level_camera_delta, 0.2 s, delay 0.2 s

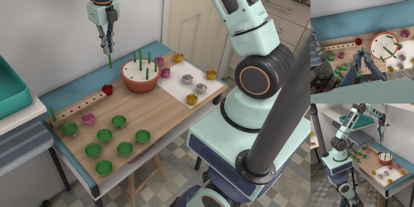R -159 572 841, 1 100 0, 65 0 76, 8. Base. Camera 1586, 2 72 70, 100 -3 0

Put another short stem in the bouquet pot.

R550504557500501500492 B500500500
